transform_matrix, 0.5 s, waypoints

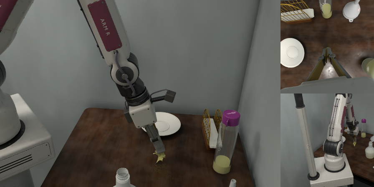R 409 -261 71, 29 -19 -94, -56 -83 0, 1. Camera -23 -737 617, 53 69 -49, 80 -61 0
matrix: 0.780 -0.557 0.286 0.409 -0.523 -0.831 -0.192 -0.261 0.345 0.000 -0.939 0.071; gripper: 0.001

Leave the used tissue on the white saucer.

matrix: 0.809 -0.439 0.391 0.453 -0.397 -0.899 -0.186 -0.212 0.433 -0.005 -0.901 0.099; gripper: 0.000
